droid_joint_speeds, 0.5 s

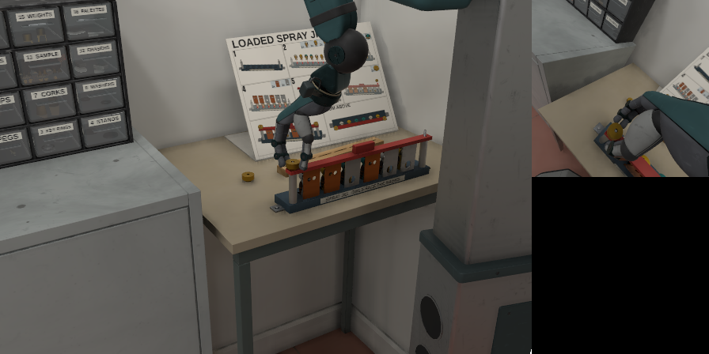R joints -43 77 127 -53 20, 275 236 105, -22 7 -97, 88 45 -17, 35, tips 15 22 124, 24 72 125, 6 72 125. Torso joints 942. Base. Camera -722 516 551, 89 -20 -42, -23 -97 -2

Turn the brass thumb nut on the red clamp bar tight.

[-0.19, -0.01, -0.01, -0.02, -1.54, 0.64, 0.000, 0.000, 0.000, 0.000, 0.000, 0.000, 0.000, 0.000, 0.000, 0.000, 0.000, 0.000, 0.000]
